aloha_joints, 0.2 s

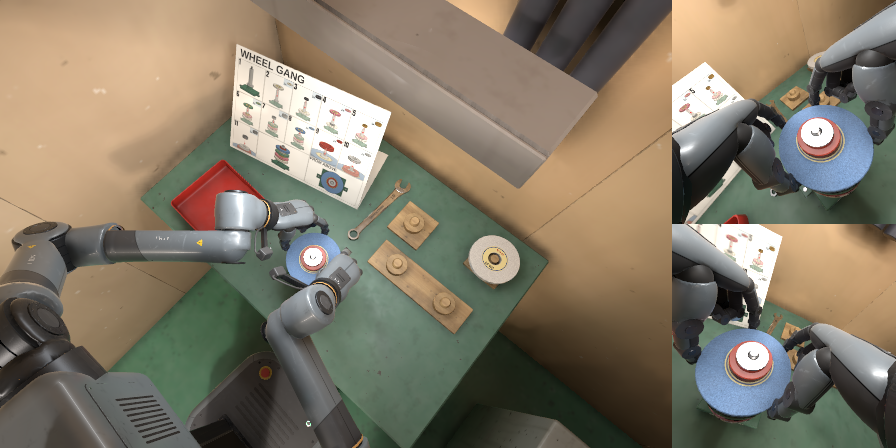R joints 28 19 -63 107 1 -79 81, 482 82 164, -1 22 -98, 100 -2 -2, 54, tips 10 -2 122, 28 92 125, 6 44 72, -13 41 64. L joints 3 52 -30 125 31 -59 43, 492 181 168, -7 -20 -98, -98 18 3, 49, tips 9 -1 123, 28 -90 125, 6 -43 74, -13 -41 66. Torso joints 810. Base. Camera 352 -91 1076, 22 26 -94, 72 -69 -2
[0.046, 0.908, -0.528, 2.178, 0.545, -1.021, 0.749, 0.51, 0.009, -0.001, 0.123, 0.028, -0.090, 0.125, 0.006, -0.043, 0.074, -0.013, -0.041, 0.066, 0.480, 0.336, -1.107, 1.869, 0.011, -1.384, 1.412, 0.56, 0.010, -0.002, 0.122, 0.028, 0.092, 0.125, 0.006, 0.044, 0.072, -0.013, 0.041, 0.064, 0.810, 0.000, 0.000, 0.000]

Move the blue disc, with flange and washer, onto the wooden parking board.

[0.046, 0.902, -0.531, 2.193, 0.541, -1.025, 0.761, 0.35, 0.017, -0.014, 0.123, 0.027, -0.077, 0.125, 0.006, -0.043, 0.071, -0.013, -0.041, 0.064, 0.484, 0.325, -1.108, 1.875, 0.010, -1.388, 1.418, 0.40, 0.023, 0.012, 0.124, 0.027, 0.081, 0.125, 0.006, 0.044, 0.069, -0.013, 0.041, 0.061, 0.811, 0.000, 0.000, 0.000]
